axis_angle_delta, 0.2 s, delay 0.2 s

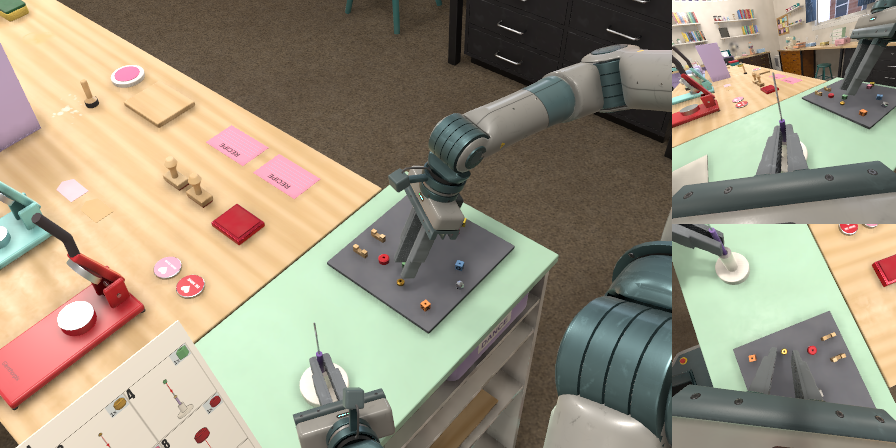R 531 -5 864, 18 29 -94, 85 -52 0, 27. L 498 240 871, 81 -48 -35, -51 -86 -1, 9. Base. Camera -4 624 1833, 52 -46 -72, -73 -68 -8

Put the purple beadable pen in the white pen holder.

right position: 0.0 0.0 0.0
left position: 0.0 0.0 -0.5; gripper: 0.0
base: 0.0 0.0 0.0
